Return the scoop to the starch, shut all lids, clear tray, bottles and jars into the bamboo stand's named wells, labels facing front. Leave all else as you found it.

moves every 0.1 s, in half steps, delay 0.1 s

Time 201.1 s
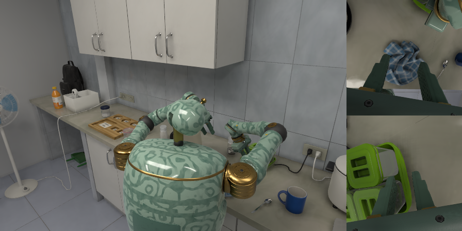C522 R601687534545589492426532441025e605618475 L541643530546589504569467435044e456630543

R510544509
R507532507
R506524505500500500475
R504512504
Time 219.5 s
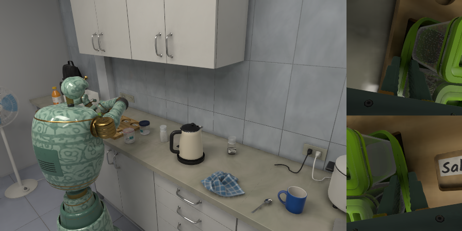C522 R358693698500589546570533437015e406626622 L326695727546589504569467435015e262651664

hold
L499496499
hold
R498498496
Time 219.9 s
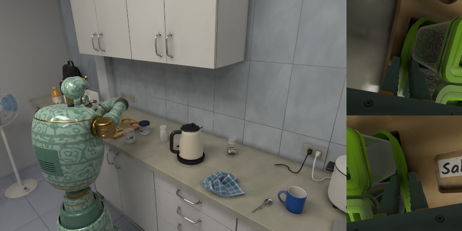C522 R358694698500589546571533437015e406627622 L326696727546589504569468435015e263652664

R498506496 L500504500
R498510496 L500510500
R503508494 L499506501
R504504493500498500510 L496504504501500499510
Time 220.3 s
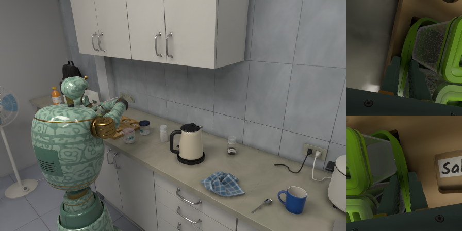C522 R358696698499589546570533437015e406628622 L325698727545589504569467436015e263652664

R504504493499498499507 L496502504501500499507
R504494496 L499494501
R509466490 L492464506
R519434482e528446490 L482432514
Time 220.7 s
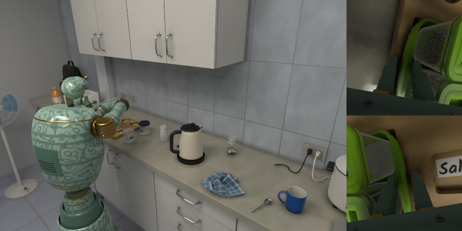C522 R358695697499589546571533438023e408626621 L325697728546589503569467436022e263651664

R531412477e540430482 L481408510
R541412475500498500500 L486408501501498501500
R560434478501488496500 L495434493502484504500
R577460480500476492500 L506466481502472507500
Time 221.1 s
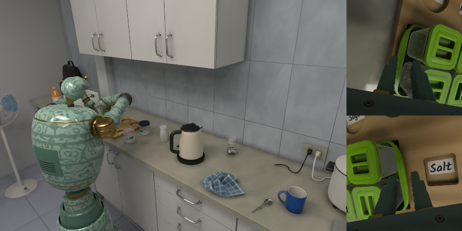C522 R366678692499588547572533439022e419613617 L321680730545589505571468437022e261643665

R592478481499468489500 L513482471502466510500
R601484480501466490500 L515486465502464510500
R604488480501466490500 L516490461502464510500e487508494
R604488480499468489520 L519490458500464508513
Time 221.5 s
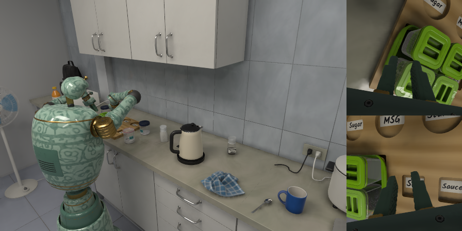C522 R383674689495588547585528455022e433611611 L323676725538591516585473454022e257643663

R604490480501468487500 L517490457500462508500
R604490480501466487530 L516490458502462510524
R604488480501466490500 L517490457502464510500
R604488480501466490521 L517490457500464508518
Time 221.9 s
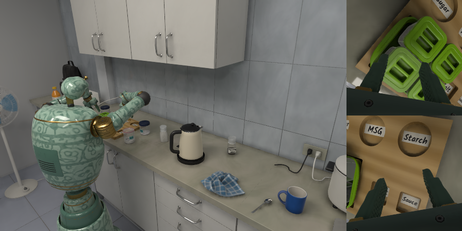C522 R408672684491589545596520480063e452611597 L328674715524593528596481481053e257643663

R604488480501466487500 L515490457500464508500
R602488481501468487500 L517490457502464510512
R601488480501468490500 L517490457501464511500
R602490479501466490500 L516490455501464511500e533462514
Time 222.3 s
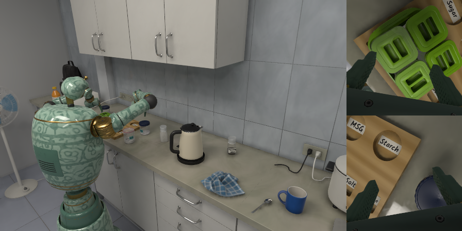C522 R427670681488589544599513501084e459613589 L331672707511594533599487504083e260641665

R604490480501466487500 L516490455502464510500e535454512
R601490480501466487500 L516488455502466510500e536454511
R602490479501466487500 L514488454500464508500e544456510
R597490482501470490500 L516490452500464508500e544454507
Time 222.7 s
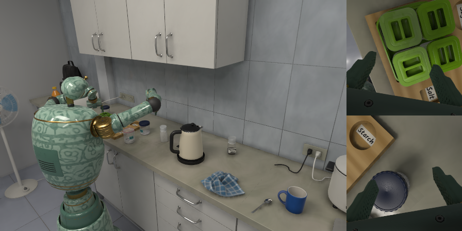C522 R451667676484590541596504529084e465616581 L334670697493593536594494533083e269630668

R562492488501480493500 L517490454501464511500e551452506
L515490457502468510500e548456503
L508492473500480506500
L502496489499492501500
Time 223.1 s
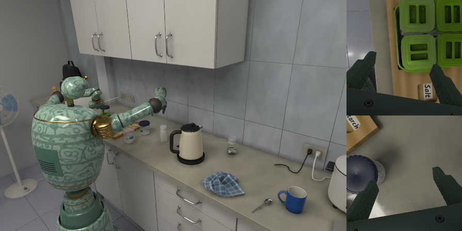C522 R462666674483590539592500540084e466616580 L338668688478591534583499555083e278621669

hold
hold
hold
hold
B500498499
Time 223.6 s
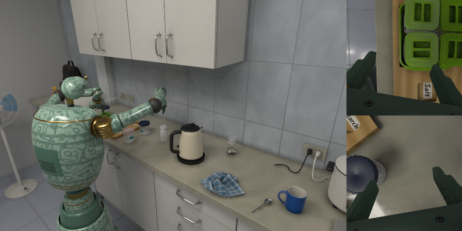C522 R462666674483590539592500540084e466616580 L338668687477592533582500557083e279621669

B501492497
B501484493
B502475488
B502467484
